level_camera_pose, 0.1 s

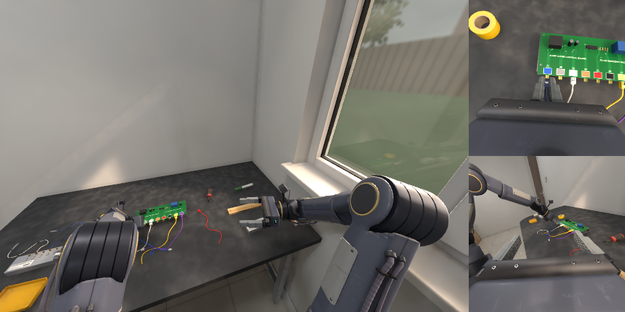R 31 441 414, -100 7 3, 4 12 99, 110. L -443 611 480, -18 82 54, 95 -1 32, 9. Camera 647, 0 46 89, 100 0 0
R508610354400507503504512599110 L389653370482582554595499532009

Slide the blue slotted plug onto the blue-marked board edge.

R508610354400507503503512599110 L389653370482582554595499532000
